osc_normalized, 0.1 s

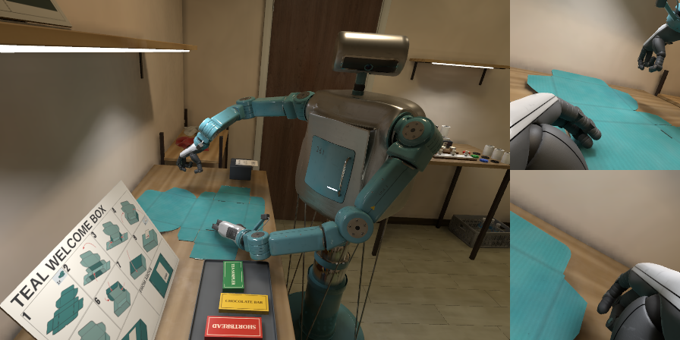R 468 -443 111, -6 8 -99, 59 -80 -10, 26, tips 16 16 107, 17 72 106, 6 44 74. L 426 -130 17, -48 -74 -48, -79 60 -14, 62, tips 18 -7 125, 21 -84 126, 6 -83 125. Base. Camera 859 662 611, -51 -78 -38, -85 52 7

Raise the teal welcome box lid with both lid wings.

[0.071, -0.049, -0.064, 0.000, 0.000, 0.000, 0.41, 0.000, 0.000, 0.000, 0.000, 0.000, 0.000, 0.000, 0.000, 0.000, 0.000, 0.000, 0.000, 0.000, 0.000, 0.000, -0.23, 0.000, 0.000, 0.000, 0.000, 0.000, 0.000, 0.000, 0.000, 0.000, 0.000, 0.000, 0.000]
